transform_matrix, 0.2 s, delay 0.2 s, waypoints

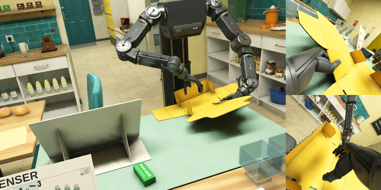R 410 -120 105, 10 0 -99, 13 99 1, 67, tips 12 -1 104, 17 79 105, 3 79 105, -11 80 102, -23 80 90. L 503 9 42, -40 -84 -37, -91 41 7, 0, tips 33 -44 98, 17 -42 104, 4 -43 103, -11 -47 102, -23 -54 92. Base. Camera 1531 -678 636, -90 21 -39, 28 95 -11
right matrix: -0.986 0.132 0.104 0.410 0.133 0.991 -0.001 -0.120 -0.103 0.013 -0.995 0.105; gripper: 0.067; thumb: 0.012 -0.001 0.104; index: 0.017 0.079 0.105; middle: 0.003 0.079 0.105; ring: -0.011 0.080 0.102; little: -0.023 0.080 0.090
left matrix: -0.094 -0.911 -0.402 0.503 -0.364 0.407 -0.837 0.009 0.927 0.068 -0.370 0.042; gripper: 0.000; thumb: 0.033 -0.044 0.098; index: 0.017 -0.042 0.104; middle: 0.004 -0.043 0.103; ring: -0.011 -0.047 0.102; little: -0.023 -0.054 0.092
base: 0.000 0.000 0.000

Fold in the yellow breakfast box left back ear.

right matrix: -0.989 0.103 0.111 0.414 0.103 0.995 -0.001 -0.122 -0.110 0.011 -0.994 0.035; middle: 0.003 0.080 0.105; little: -0.023 0.081 0.090
left matrix: -0.095 -0.910 -0.404 0.501 -0.369 0.410 -0.834 0.012 0.925 0.070 -0.375 0.042; gripper: 0.047; thumb: 0.007 -0.007 0.103; index: 0.018 -0.070 0.104; middle: 0.003 -0.062 0.105; ring: -0.010 -0.064 0.102; little: -0.023 -0.065 0.092
base: 0.000 0.000 -0.001
